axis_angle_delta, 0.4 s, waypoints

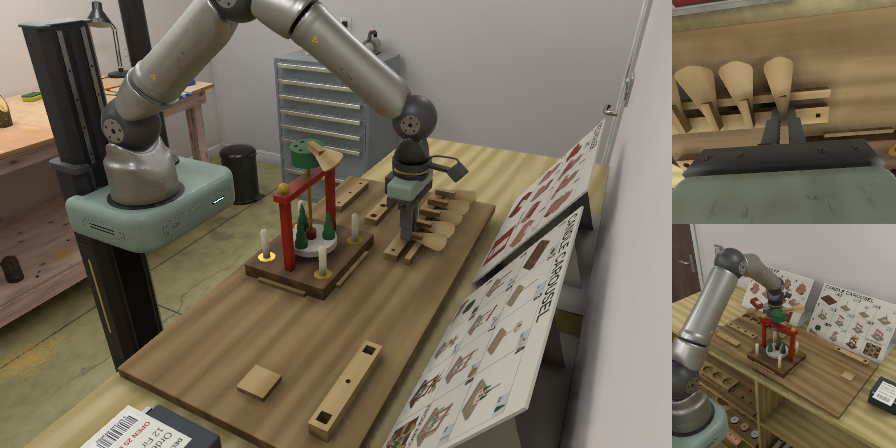R 621 109 906, 0 3 -100, -1 -100 -3, 10. Base. Camera 903 -687 1381, -42 77 -48, 88 48 -1

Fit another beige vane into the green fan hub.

position: -0.3 -0.4 3.5; rotation: 0.03 -0.48 -0.88 0.8; gripper: 0.0
base: 0.0 0.0 0.0
